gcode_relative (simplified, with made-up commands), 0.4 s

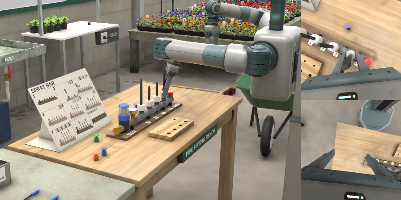R 472 -380 270, 0 0 -100, 0 100 0, 128. L 635 -103 97, 25 14 -96, 48 -88 0, 37. Base. Camera -354 2110 842, 41 -86 -31, -90 -44 0

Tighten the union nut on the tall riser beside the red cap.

T1 G91 G1 X0.0 Y0.3 Z0.1
T2 G91 G1 X-0.4 Y0.2 Z-0.3 A-0.3 B-0.4 C-45.2 S27.1
